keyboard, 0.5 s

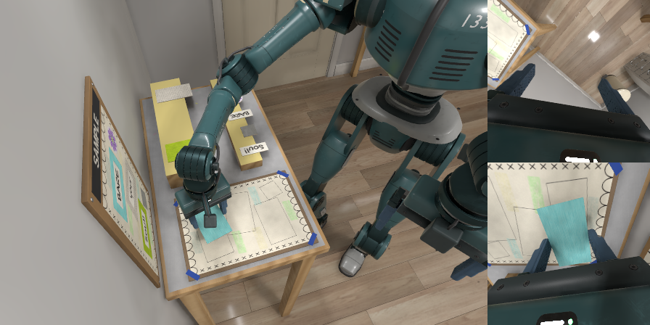R -98 664 345, 1 100 0, -87 0 -49, 65. L 261 460 184, 0 100 0, 74 0 -67, 110. Base. Camera 728, -2 80 60, 100 2 0

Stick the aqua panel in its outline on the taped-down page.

R> d7 f15 s20 e5 x9
